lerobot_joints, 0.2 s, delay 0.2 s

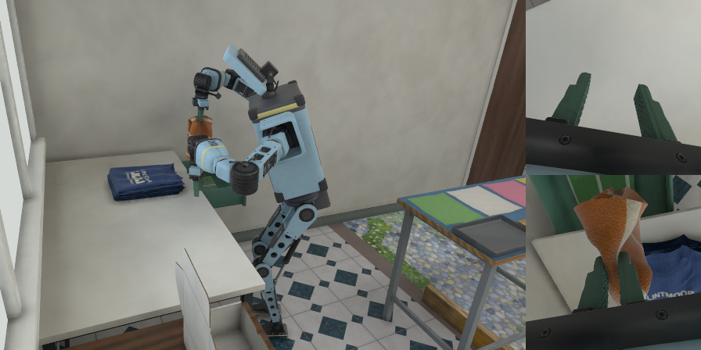R joints 133 48 -92 117 102 -104 47, 421 -240 1129, 9 -18 -98, -36 91 -20, 12. L joints 87 70 -66 130 85 -97 48, 368 314 981, 1 1 -100, 17 99 1, 49. Torso joints 459. Base. Camera 183 1905 1769, -5 -91 -40, -100 3 6
{"right_j1.pos": 132.6, "right_j2.pos": 47.5, "right_j3.pos": -92.1, "right_j4.pos": 117.0, "right_j5.pos": 101.8, "right_j6.pos": -104.2, "right_j7.pos": 47.1, "right_grip.pos": 11, "left_j1.pos": 87.5, "left_j2.pos": 70.3, "left_j3.pos": -66.2, "left_j4.pos": 129.7, "left_j5.pos": 85.3, "left_j6.pos": -96.7, "left_j7.pos": 48.0, "left_grip.pos": 45, "t1.pos": 458.9, "forward.pos": 0.0, "left.pos": 0.0, "turn_left.pos": 0.0}

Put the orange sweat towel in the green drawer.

{"right_j1.pos": 132.6, "right_j2.pos": 47.3, "right_j3.pos": -92.2, "right_j4.pos": 116.8, "right_j5.pos": 101.8, "right_j6.pos": -104.3, "right_j7.pos": 47.4, "right_grip.pos": 7, "left_j1.pos": 87.4, "left_j2.pos": 70.5, "left_j3.pos": -66.1, "left_j4.pos": 129.6, "left_j5.pos": 85.3, "left_j6.pos": -96.5, "left_j7.pos": 47.8, "left_grip.pos": 45, "t1.pos": 459.0, "forward.pos": -5.1, "left.pos": -12.8, "turn_left.pos": -1.3}
